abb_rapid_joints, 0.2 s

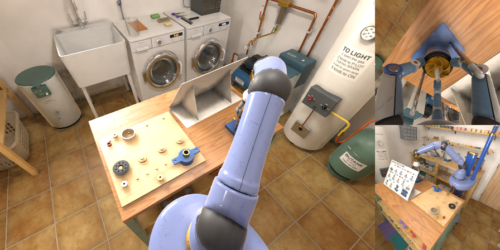R joints 55 50 8 68 -6 63 -66, 431 -451 113, 1 1 -100, 95 32 1, 58, tips 0 -37 147, 32 20 147, -32 18 147. Torso joints 592. Base. Head -29 49. Camera 9 113 753, 58 -32 -75, -48 -88 0
MoveAbsJ [54.9,49.9,7.5,67.9,-5.9,62.6,-66.1], vmax, fine, tool0;
g_MoveTo 58.3;
Set_thumb [0.0,-36.8,146.7];
Set_index [31.7,19.8,146.9];
Set_middle [-32.3,18.5,146.7];
Set_torso [591.6];
Set_base [0.0,0.0,0.0];
Set_head [-28.6,48.6];

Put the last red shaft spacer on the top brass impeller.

MoveAbsJ [55.0,47.7,7.7,66.7,-5.7,65.9,-66.3], vmax, fine, tool0;
g_MoveTo 58.6;
Set_thumb [0.0,-36.9,146.7];
Set_index [32.1,19.8,146.8];
Set_middle [-32.0,18.4,146.7];
Set_base [0.1,0.0,0.0];
